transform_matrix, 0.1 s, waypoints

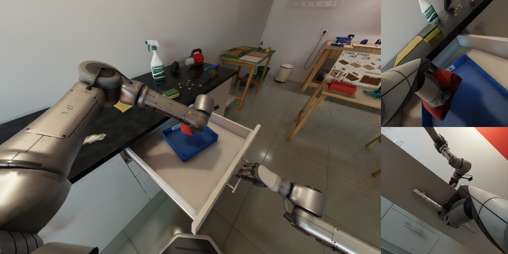R 428 -200 25, 38 55 -74, 42 61 67, 0, tips 19 50 131, 26 57 136, 6 48 131, -11 54 131. L 655 50 92, -1 1 -100, -75 -67 0, 5, tips 17 -38 131, 23 -66 132, 7 -53 136, -12 -52 132. Base. Head 5 43. Camera 138 5 582, 73 6 -68, 8 -100 0
right matrix: -0.821 0.424 0.382 0.428 0.571 0.607 0.553 -0.200 0.003 0.672 -0.741 0.025; gripper: 0.000; thumb: 0.019 0.050 0.131; index: 0.026 0.057 0.136; middle: 0.006 0.048 0.131; ring: -0.011 0.054 0.131
left matrix: 0.667 -0.745 -0.006 0.655 -0.745 -0.667 0.006 0.050 -0.008 0.001 -1.000 0.092; gripper: 0.005; thumb: 0.017 -0.038 0.131; index: 0.023 -0.066 0.132; middle: 0.007 -0.053 0.136; ring: -0.012 -0.052 0.132
base: 0.000 0.000 0.000
head: 0.081 0.751

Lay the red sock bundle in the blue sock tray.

right matrix: -0.819 0.421 0.389 0.428 0.573 0.606 0.552 -0.200 -0.003 0.675 -0.737 0.027; gripper: 0.001; thumb: 0.021 0.091 0.102; index: 0.017 0.026 0.119; middle: 0.005 0.038 0.126; ring: -0.011 0.051 0.130
left matrix: 0.649 -0.761 -0.002 0.654 -0.761 -0.649 0.003 0.051 -0.004 0.000 -1.000 0.034; gripper: 0.000; thumb: 0.017 -0.052 0.126; index: 0.023 -0.066 0.133; middle: 0.006 -0.043 0.131; ring: -0.012 -0.051 0.132
head: 0.095 0.748
